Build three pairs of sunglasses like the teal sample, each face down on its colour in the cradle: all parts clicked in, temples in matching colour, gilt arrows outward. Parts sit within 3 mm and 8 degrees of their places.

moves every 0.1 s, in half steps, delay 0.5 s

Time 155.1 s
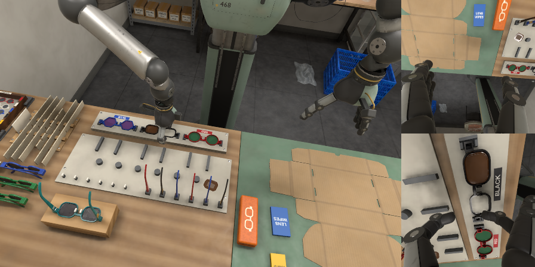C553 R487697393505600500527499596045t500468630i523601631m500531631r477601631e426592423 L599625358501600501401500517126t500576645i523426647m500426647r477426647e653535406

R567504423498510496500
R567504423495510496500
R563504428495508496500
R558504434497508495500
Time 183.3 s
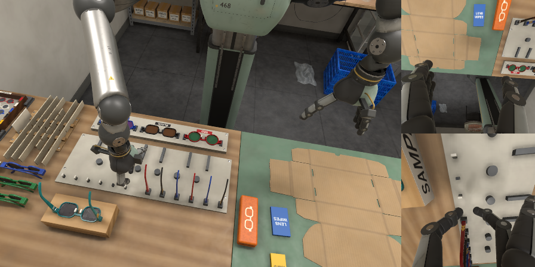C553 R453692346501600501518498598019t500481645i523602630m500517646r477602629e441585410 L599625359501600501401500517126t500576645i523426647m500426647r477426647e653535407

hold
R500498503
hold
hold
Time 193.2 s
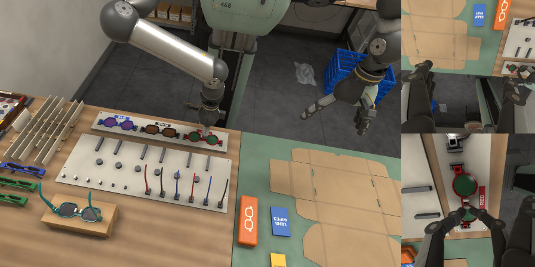C553 R521694399501600501518499598002t500488645i523600631m500508647r477603629e455588403 L600625359500600501401500517126t500576645i523426647m500426647r477426647e653535407

R499518502t500503499i500499501m500494498r500497503
R497520503500498500500t500504498i500498502m500490496r500496504
Ri500497502m500489496r500495504
Rt500505498i500497503m500488495r500495504
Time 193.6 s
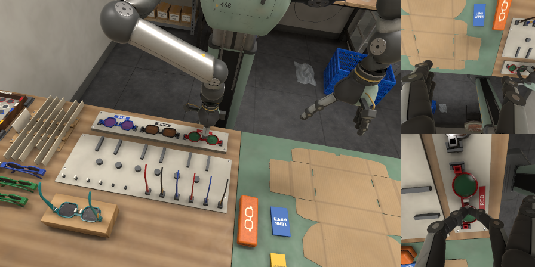C553 R521696399501600501518499598000t500492645i523600631m500506647r477603629e455588403 L600625359500600501401500517126t500576645i523426647m500426647r477426647e653535407

Ri500496503m500487494r500496503
Rt500506498i500494505m500485494r500498501
R496514505t500505498i500495503m500488495r500502498
R496508505t500498500i500501499m500497498r500506495
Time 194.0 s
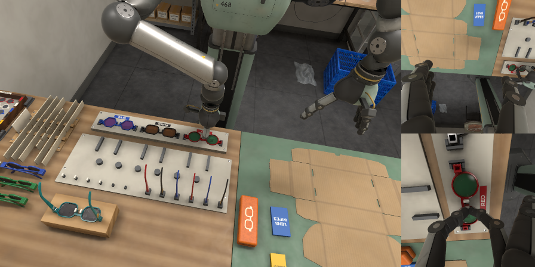C553 R521696399501600500517500598000t500493644i523598633m500507647r477598633e455589403 L600625359500600501401500517126t500576645i523426647m500426647r477426647e653535406

R496504505t500491501i500508494m500507500
R496498502t500489501i500511491m500511500
R496484502t500487502m500511501
R497466503t500488502r500506496e498474499
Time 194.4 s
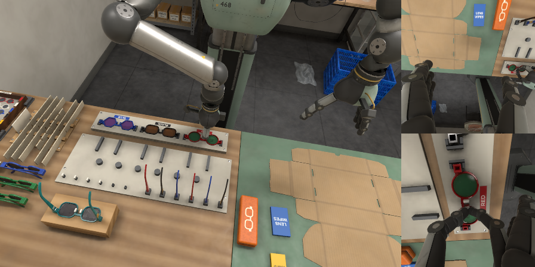C553 R521696399501600500517499598000t500492644i523592638m500506646r477590639e455589403 L600625359500600501401500517126t500576645i523426647m500426647r477426647e653535406

R481462494t500495501e486466504
R453468475t500499500m500501500
R427482462t500501500r500506494
R410494454
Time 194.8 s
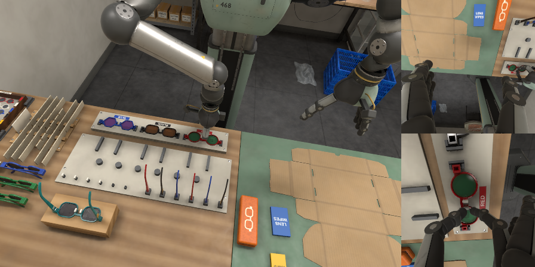C553 R521695399501600501517499598013t500484644i523601630m500515646r477593637e455588403 L600625358500600501401500517126t500576645i523426647m500426647r477426647e653535407

R405504451t500501500
R404508448
R407508451r500501500
R407506451
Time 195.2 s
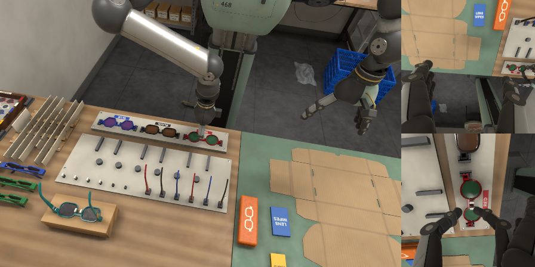C553 R512689394501600501517499598020t500480645i523603629m500518647r477598633e447582406 L600625359500600501401500517126t500576645i523426647m500426647r477426647e653535407

R409506452e473492519
R407506451e478494516
R406506450e484500512
R409506449e490502505
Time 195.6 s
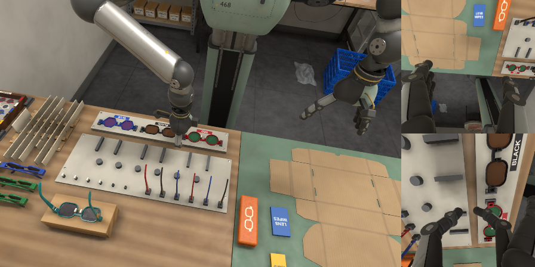C553 R491691382501600501517499598020t500480645i523603629m500518647r477602629e435580414 L599625359501600501401500517126t500576645i523426647m500426647r477426647e653535407

R407508451e497502500
R406508450
R409504449
R409506452
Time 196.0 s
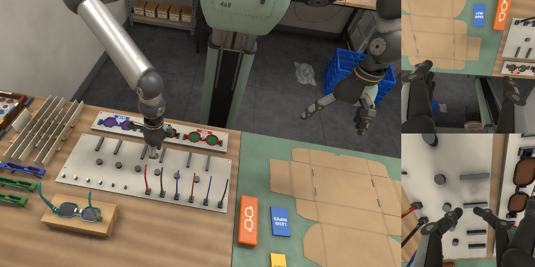C553 R471692371501600501517499599020t500480645i523603629m500518647r477602629e429579418 L599625359501600501401500517126t500576645i523426647m500426647r477426647e653535407

R412506452
R413506453e531536477
R431510464
R455518479
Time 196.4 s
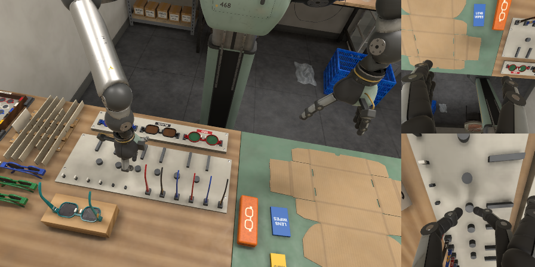C553 R450694359501600501517499599020t500480645i523603629m500518647r477602630e429580418 L599625359501600501401500517126t500576645i523426647m500426647r477426647e653535407

R479514490
R494504498
hold
R500498503
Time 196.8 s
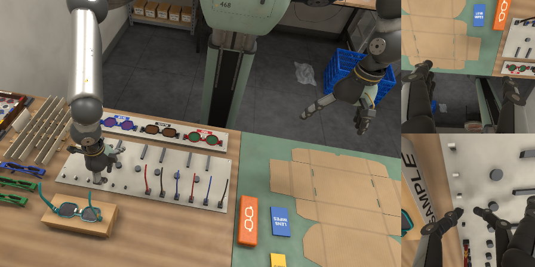C553 R432697349502600501517499599019t500480645i523603629m500518647r477602630e435586414 L599625358501600501401500517126t500576645i523426647m500426647r477426647e653535407

hold
hold
hold
hold
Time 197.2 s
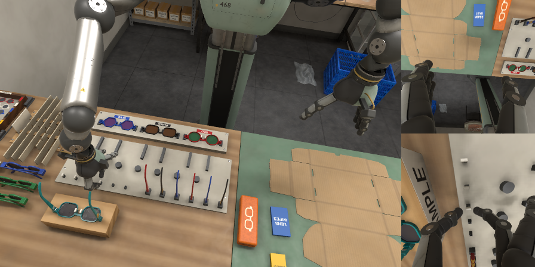C553 R429699347501600501517499599019t500480645i523603629m500518647r477602630e437588413 L599625359501600501401500517126t500576645i523426647m500426647r477426647e653535407

R503500505
hold
hold
hold
hold
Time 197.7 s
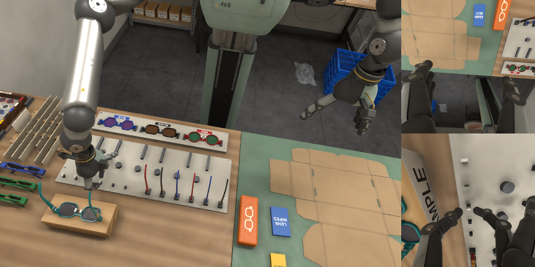C553 R429699347501600500517499599019t500480645i523603629m500518647r477602630e437589413 L599625359501600501401500517126t500576645i523426647m500426647r477426647e653535407

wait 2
R500504503500502500500
R500510503t500502500m500498500
R500510503t500505500m500495500
hold
Rt500505500m500495500
R502498504t500505500m500495500
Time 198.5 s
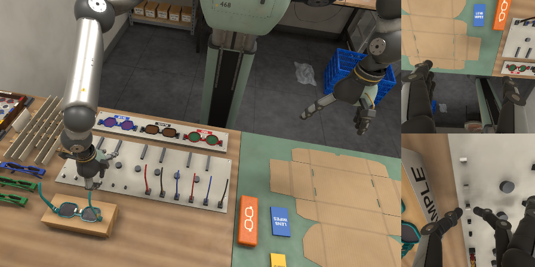C553 R429699347501600500517499599019t500480645i523603629m500518647r477602630e437589413 L599625359501600501401500517126t500576645i523426647m500426647r477426647e653535407

Rt500505500m500495500
Rt500502499i500499501m500496498
Rt500505498i500496503m500491496r500498502
Rt500508496i500494505m500486493r500494505
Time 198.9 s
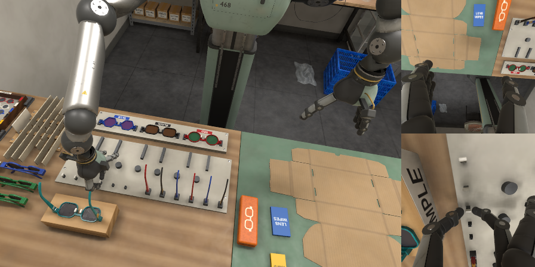C553 R429701347501600501518499598012t500484645i523603629m500514647r477602630e438590413 L599625359501600501401500517126t500576645i523426647m500426647r477426647e653535407

Ri500494505m500487494r500492506
Rt500509496i500494505m500486494r500493506
Ri500494505r500494505
Ri500493505r500493504
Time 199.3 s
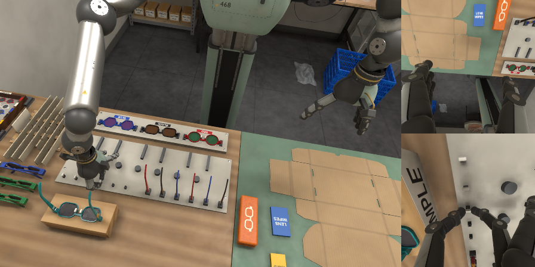C553 R429701347501600500518499598008t500486645i523602630m500512647r477602630e438590413 L599625359501600501401500517126t500576645i523426647m500426647r477426647e653535407

Ri500493504
Rt500508497i500493504r500497502
Ri500493504
R500496503i500493504r500503498
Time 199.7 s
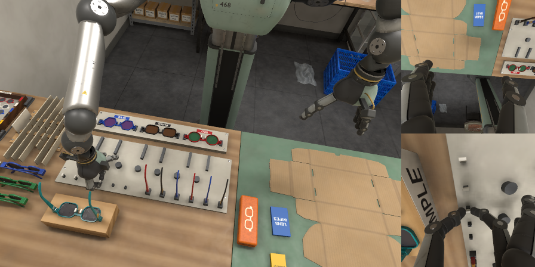C553 R429701347501600500518499598007t500487645i523595636m500511646r477594636e438590413 L599625359501600501401500517126t500576645i523426647m500426647r477426647e653535407

R502480504i500493504
R505466510i500493503
R522462533
R544470559
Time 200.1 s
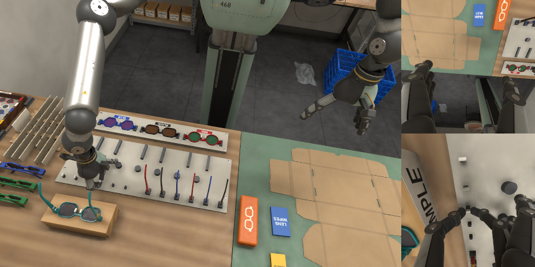C553 R429701347501600501518499598007t500487645i523586641m500511646r477586642e438590413 L599625359501600501401500517126t500576645i523426647m500426647r477426647e653535407

R556482576
R559494581
R562500584
R565502581e473496527
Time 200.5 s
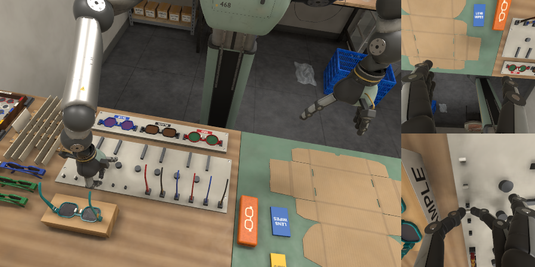C553 R430697349501600500518500598007t500487645i523579644m500511646r477586642e433585416 L599625358501600501401500517126t500576645i523426647m500426647r477426647e653535407

R564502582e479496524
R565502584e484500518
R564500582
R562502584
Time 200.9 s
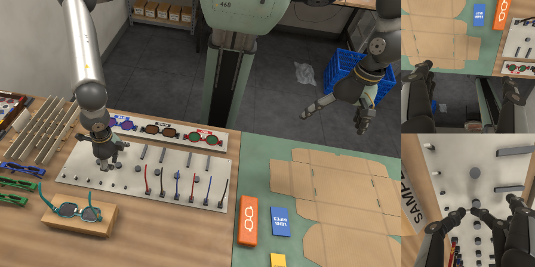C553 R444693367501600500518500598007t500487645i523577645m500511646r477586642e421581427 L599625359501600501401500517126t500576645i523426647m500426647r477426647e653535407

R562502584
R559502578
R550500565
R539502550
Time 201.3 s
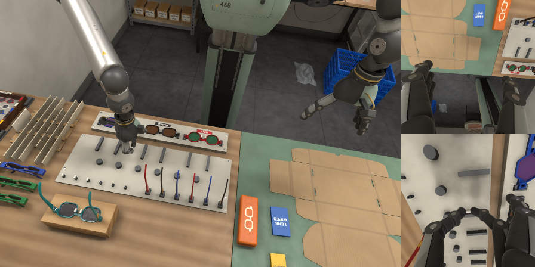C553 R458694385501600500518500598007t500487645i523577645m500511646r477586642e417581432 L599625359501600501401500517126t500576645i523426647m500426647r477426647e653535407

R525510532
R513516519
R506512508
hold
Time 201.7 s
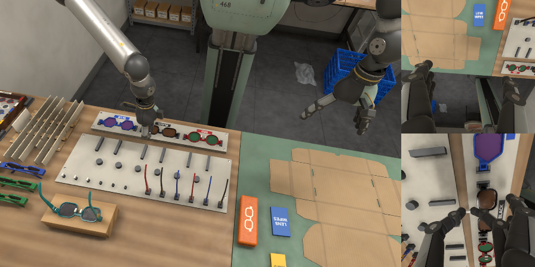C553 R470694402501600500518499598007t500487645i523577645m500511646r477586642e416583434 L599625359501600501401500517126t500576645i523426647m500426647r477426647e653535406

hold
R499498502
hold
hold
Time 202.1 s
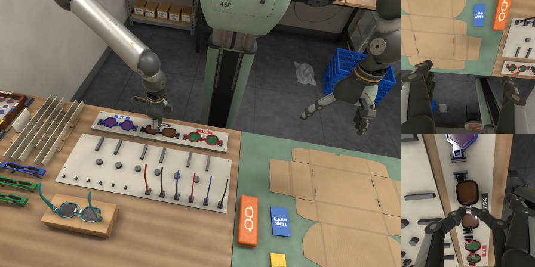C553 R474697406501600501518499598007t500487645i523577645m500511646r477586642e416586433 L599625359501600501401500517126t500576645i523426647m500426647r477426647e653535406

hold
R498498499
hold
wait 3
R500500503
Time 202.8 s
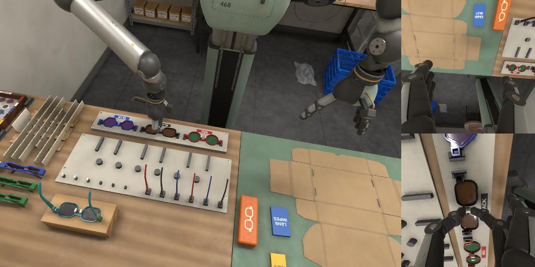C553 R474697406501600501518499598007t500487645i523577645m500511646r477586642e416586433 L599625359501600501401500517126t500576645i523426647m500426647r477426647e653535406

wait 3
R499502504
R498504506
R499506504e505498494
R500506503
hold
hold
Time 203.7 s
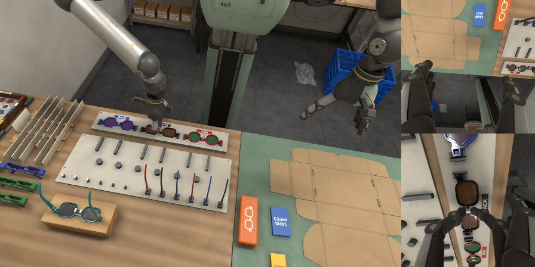C553 R474697406501600501518499598007t500487645i523577645m500511646r477586642e416586433 L599625359501600501401500517126t500576645i523426647m500426647r477426647e653535406

hold
hold
hold
hold
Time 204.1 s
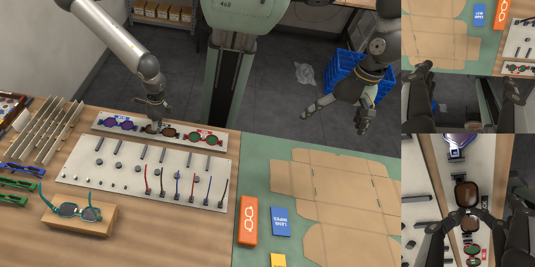C553 R474698406501600501518499598007t500487645i523577645m500511646r477586642e417586433 L599625359501600501401500517126t500576645i523426647m500426647r477426647e653535406

hold
Rt500504499m500493498r500501499
Rt500501500m500499500r500501500
Rt500499500m500501500
hold
Rt500499500m500501500
Rt500498500i500502499m500501500
Rt500496500m500504500
Rt500495500r500501500
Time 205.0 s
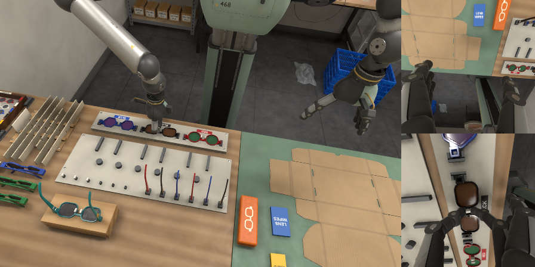C553 R474698407501600501518499598008t500486645i523577645m500512647r477585642e416586433 L599625359501600501401500517126t500576645i523426647m500426647r477426647e653535406

hold
Rt500496500m500503500
R502496501t500499500
R500488503t500501500
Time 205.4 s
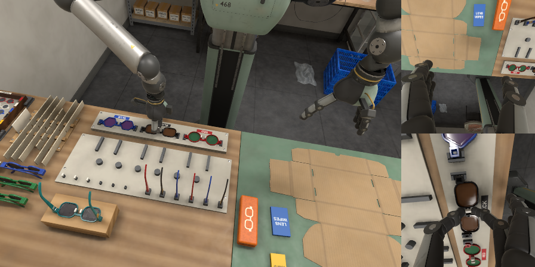C553 R474698407501600501518499598012t500485645i523578644m500514647r477587641e416586433 L599625359501600501401500517126t500576645i523426647m500426647r477426647e653535406

R500482503i500507497m500500499r500506496
R502482504499498502500t500501500i500515492m500499500r500510493
R502486507i500514492r500508495
R502492504502500501500i500513491r500510492
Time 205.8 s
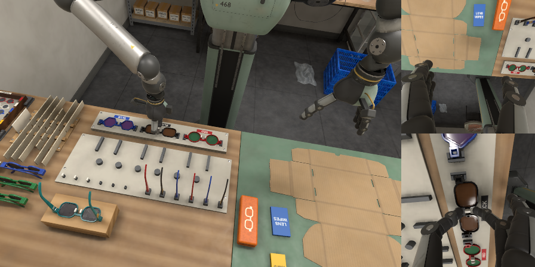C553 R474698407501600501518499598019t500481645i523579644m500517646r477586642e417586433 L599625359501600501401500517126t500576645i523426647m500426647r477426647e653535406

Ri500511492r500508493
Rr500507494
Rt500503500i500506495m500497500r500506495
Rt500504500i500502498m500495500
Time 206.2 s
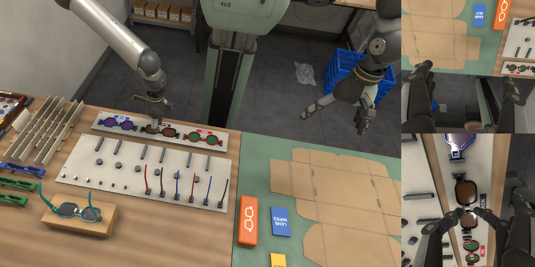C553 R474695407501600500517500598018t500482645i523591638m500517646r477593638e416584434 L599625359501600501401500517126t500576645i523426647m500426647r477426647e653535406

Rt500504500
Rt500504500m500495500
Rt500504500m500495500
Rt500504500m500495500
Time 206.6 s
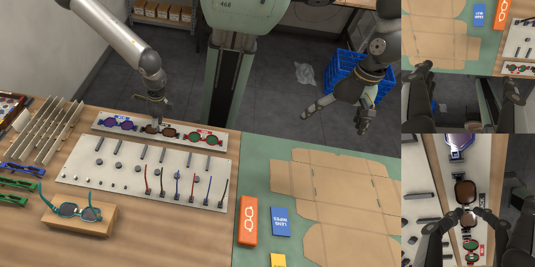C553 R474695407500600501518499598015t500483645i523602630m500516647r477602630e416584433 L599625359501600501401500517126t500576645i523426647m500426647r477426647e653535406

Rt500504500m500495500
Rt500504500m500495500
Rt500504500m500496500
Rt500504500
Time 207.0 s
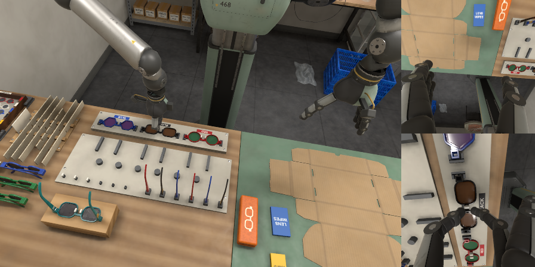C553 R474695407500600501518499598007t500487645i523600632m500511647r477603629e416584433 L599625359501600501401500517126t500576645i523426647m500426647r477426647e653535406

R499502502t500503499i500502498m500495498r500499501
R500510503t500503499i500500499m500493497r500497503
R500516503t500503498i500498501r500495504
R500520503t500503499i500498501r500495504
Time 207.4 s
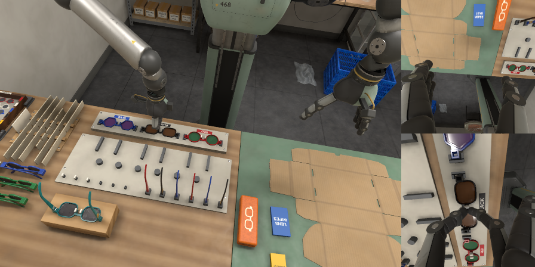C553 R474695407500600501518499598000t500491645i523600632m500506647r477603629e416584433 L599625359501600501401500517126t500576645i523426647m500426647r477426647e653535406

R497522503t500506497m500488495r500496503
Rt500510496i500499500m500483492r500494505
Ri500499501m500482492r500494505
Ri500498501r500493505
hold
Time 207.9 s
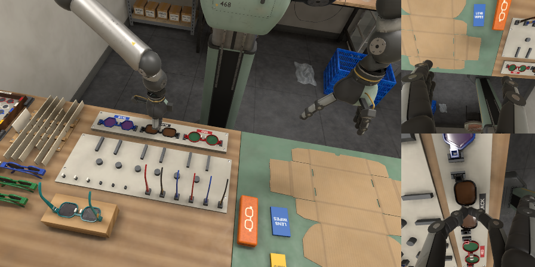C553 R474696407500600501518499598000t500492644i523596635m500505646r477599632e417585433 L600625359500600501401500517126t500576645i523426647m500426647r477426647e653535406

R497516503t500508497i500501500m500485494r500499501
R497512503t500500499i500506496m500496497r500506496
R497506503t500492501i500510493m500508500r500510493
R499500504t500489501i500510492m500512501r500510491
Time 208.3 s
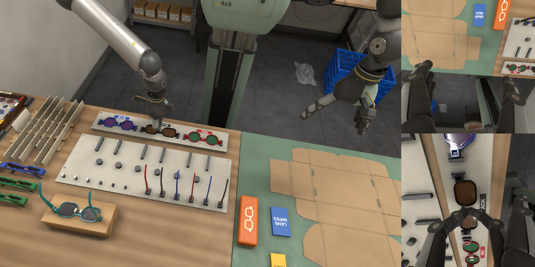C553 R474696407500600500518499598000t500492644i523591639m500506646r477594637e417585433 L600625359500600501401500517126t500576645i523426647m500426647r477426647e653535406

R499486504t500487502m500512501
R500468503t500487502i500504496m500507501r500506494
R488462489t500494501i500503497r500506494
R465466464t500499500
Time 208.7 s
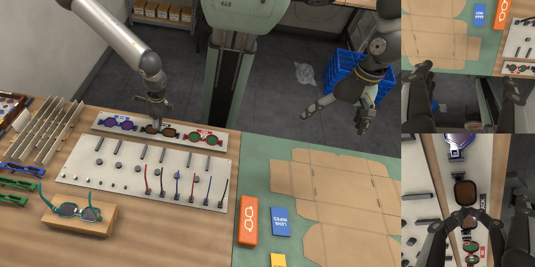C553 R474696407500600501518499598000t500492644i523594637m500506646r477593637e417585433 L600625359501600501401500517126t500576645i523426647m500426647r477426647e653535406

R444482443r500504496
R432498432e497486503
R426508427i500504496r500504496
R427508426r500504496
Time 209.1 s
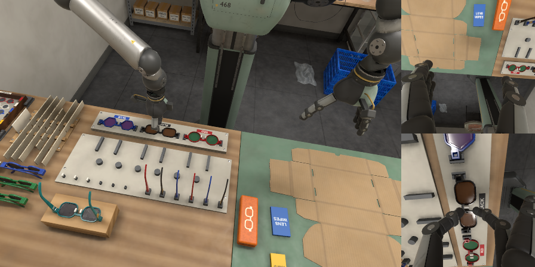C553 R474692407500600501518499598019t500480645i523600631m500517647r477598633e415582434 L599625359501600501401500517126t500576645i523426647m500426647r477426647e653535406

R430508428
R428508427
R428508427r500504496
R430508425
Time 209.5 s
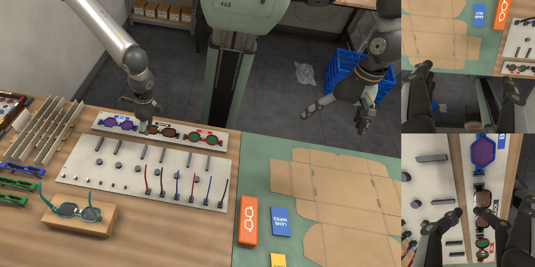C553 R461690394500600501518499598020t500480645i523600632m500518647r477598633e414579436 L599625359501600501401500517126t500576645i523426647m500426647r477426647e653535406

R428508427
R428508427e545510452
R428508427r500504496
R433506431
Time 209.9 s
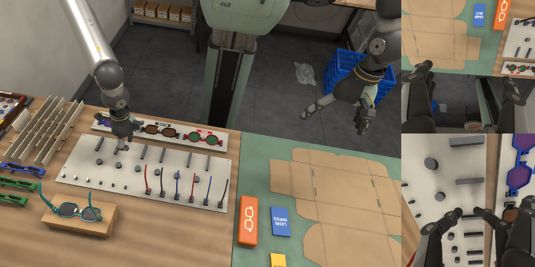C553 R445692377501600501518499598020t500480645i523600632m500518647r477598633e417580432 L599625359501600501401500517126t500576645i523426647m500426647r477426647e653535407

R444510446r500506494
R465516464
R482516484
R494506498r500504496
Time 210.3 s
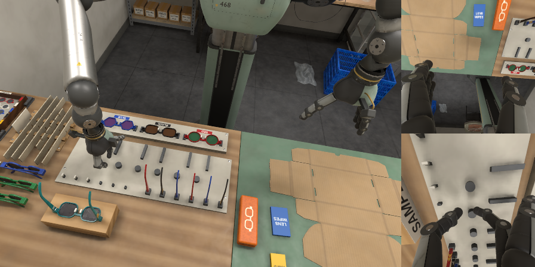C553 R429694360501600501517499598020t500480645i523600632m500518647r477598633e426583422 L599625359501600501401500517126t500576645i523426647m500426647r477426647e653535406

hold
hold
hold
R500498503
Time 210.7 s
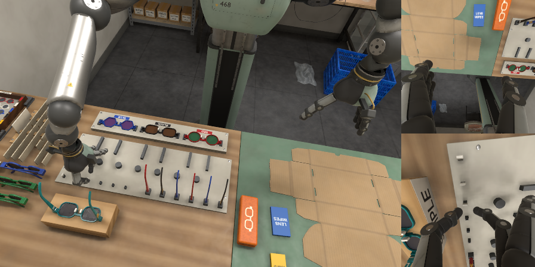C553 R419698349501600501517499599020t500480645i523600632m500518647r477599632e436590414 L599625358501600501401500517126t500576645i523426647m500426647r477426647e653535407

Rr500504496
hold
hold
hold
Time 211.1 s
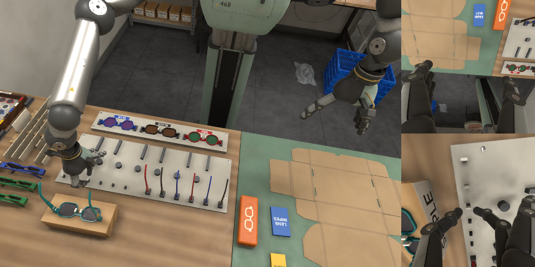C553 R418699349500600501517499598020t500480645i523600632m500518647r477598633e437590414 L599625359501600501401500517126t500576645i523426647m500426647r477426647e653535407

Rr500504496
hold
R502496504
R503496505
Rr500506494
hold
Rr500504496
R500500503r500504496
R500508506
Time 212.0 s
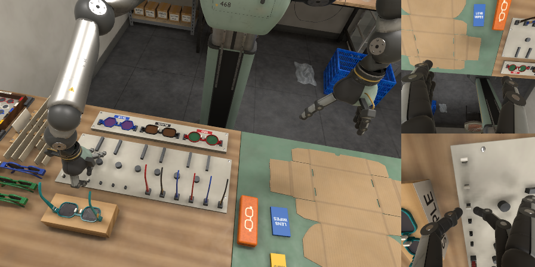C553 R419698349500600501517499598020t500480645i523600632m500518647r477598633e436590414 L599625359501600501401500517126t500576645i523426647m500426647r477426647e653535407

R499516507498500499500r500504496
hold
R499502504
hold
Rt500502500i500503498m500498500
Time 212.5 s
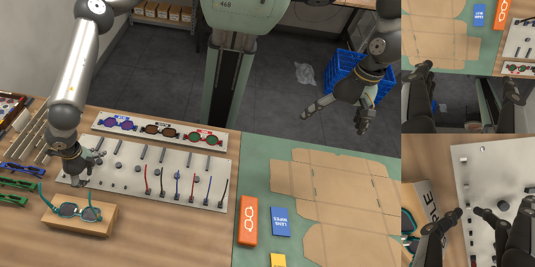C553 R418699349500600501517499598020t500480645i523600632m500518647r477598633e436590414 L599625359501600501401500517126t500576645i523426647m500426647r477426647e653535407

Rt500505500m500495500
Rm500495500
Rt500505500m500495500
R502500504t500505500m500495500
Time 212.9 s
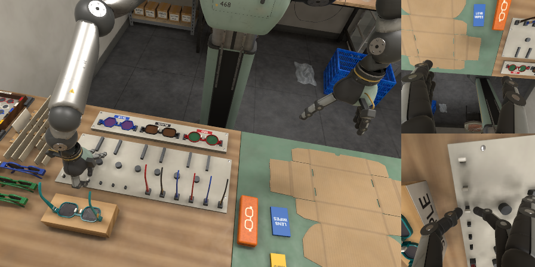C553 R418701350501600500517500598020t500480645i523600632m500518647r477598633e436592414 L599625359501600501401500517126t500576645i523426647m500426647r477426647e653535407

Rt500505500m500494500
Rt500502499m500496498r500504496
Rt500505498i500497503m500492496r500502498
R500498503t500508496i500494505m500487494r500499501
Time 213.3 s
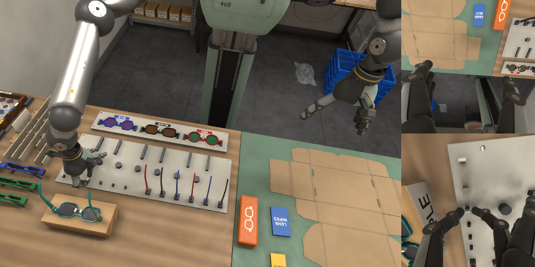C553 R418701350501600500517500598011t500484645i523602629m500513647r477598633e436592414 L599625359501600501401500517126t500576645i523426647m500426647r477426647e653535407

Rr500496503
Rt500509496i500494505r500495504
Ri500494505m500487495r500495504
Ri500493505r500495504
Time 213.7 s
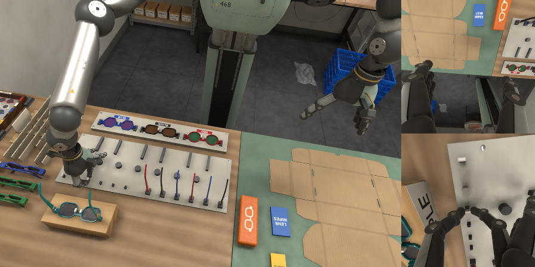C553 R418701350501600500517500598008t500485645i523602630m500511647r477597634e436592414 L599625359501600501401500517126t500576645i523426647m500426647r477426647e653535407

Ri500493505
hold
Ri500495503m500486494
R502494504
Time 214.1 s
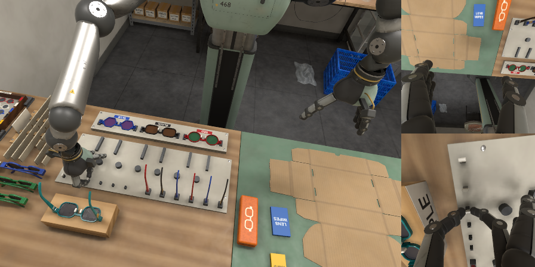C553 R418701350501600500517500598007t500486645i523594636m500511647r477592638e436592414 L599625359501600501401500517126t500576645i523426647m500426647r477426647e653535407

R503478505
R509462511i500497501
R532464533e455476530
R556470557i500497501e438480549
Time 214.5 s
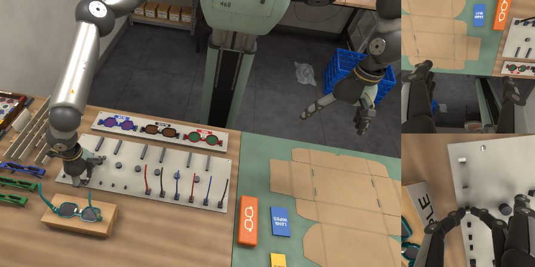C553 R418701350501600500517500598007t500487645i523588640m500511647r477588641e436592414 L599625359501600501401500517126t500576645i523426647m500426647r477426647e653535407

R571480570i500496502
R579490574i500495502
R582496577
R583498578
